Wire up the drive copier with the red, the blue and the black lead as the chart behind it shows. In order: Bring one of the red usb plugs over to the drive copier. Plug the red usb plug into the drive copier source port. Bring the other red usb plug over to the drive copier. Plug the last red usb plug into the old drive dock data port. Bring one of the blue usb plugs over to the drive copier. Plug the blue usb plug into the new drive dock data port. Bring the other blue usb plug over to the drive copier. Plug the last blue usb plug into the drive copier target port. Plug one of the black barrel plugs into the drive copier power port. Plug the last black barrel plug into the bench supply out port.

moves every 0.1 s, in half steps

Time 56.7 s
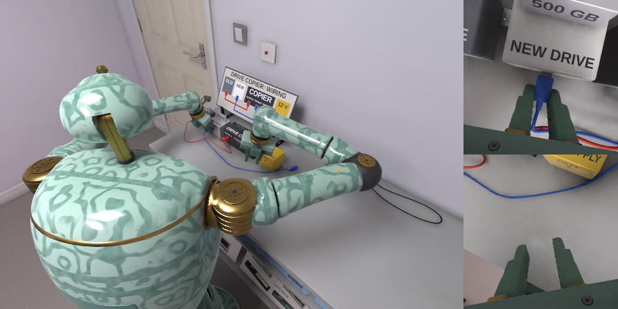C543 R511664414483597518596520481030e572615354 L464686490524594523569500427017e393624434

L512500508
L512500510
L510500508
hold
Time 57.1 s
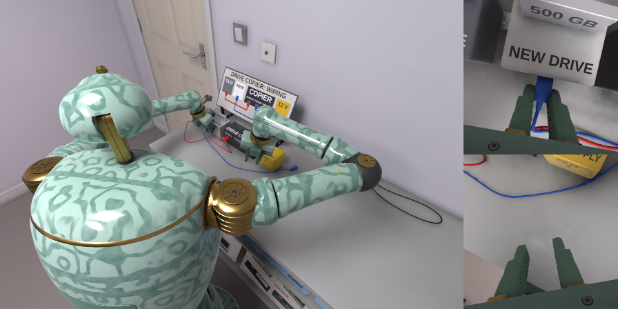C543 R511664414483597518596520481030e572615354 L465686491524594523569500428017e396625434

hold
hold
L504500502
L498500496
L498500496500500498500
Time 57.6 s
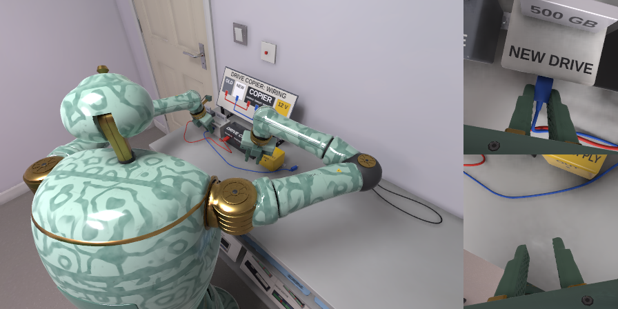C543 R511664414483597518596521481030e573615354 L465686491524594524569500428017e394624434

R500498498
hold
hold
L500500496500500500513
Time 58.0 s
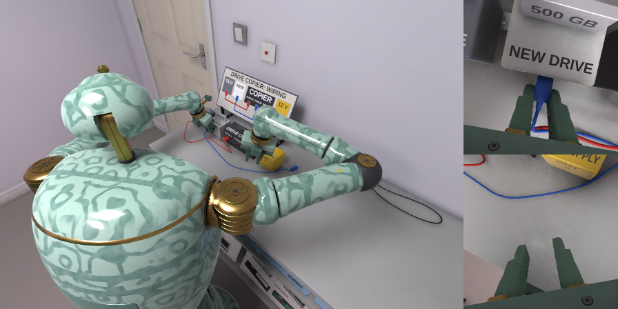C543 R511664414483597518596521481030e573615354 L465686491525594523569500428017e394625434

hold
hold
hold
R502500500500502500500 L498496498
R520502507498508500500 L492476494
